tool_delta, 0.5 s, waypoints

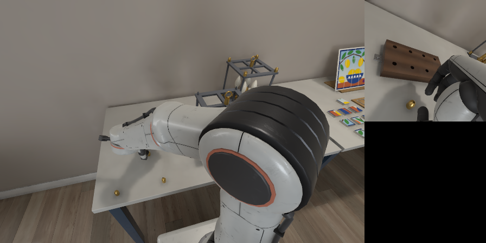R -151 626 476, 1 100 5, 27 -5 96, 15, tips 24 41 154, 24 93 156, 9 62 105, -14 57 94, -30 55 84. Base. Head -14 43. Camera 1496, 0 68 73, 100 0 0

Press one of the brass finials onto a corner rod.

R503498511500501500501t500500500i500500500m500500499r500500500l500500500 B500500500
